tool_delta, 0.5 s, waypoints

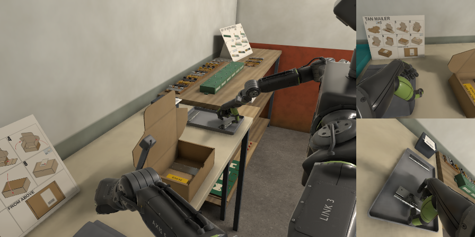R 237 626 1207, 0 100 -1, -80 1 60, 29, tips 16 17 107, 16 78 108, 6 43 74, -10 40 66, -21 39 59. L -143 480 525, 14 82 55, 97 -1 -24, 36, tips 15 -21 124, 21 -72 126, 4 -73 125, -12 -73 121, -27 -75 110. Base. Camera 638, -1 44 90, 100 2 0

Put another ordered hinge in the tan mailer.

R500500512500500500501t500500500i500500499m500500500r500500500l500500500 L500500500t500499500i500500500m500499500r500500500l500500500 B500500500
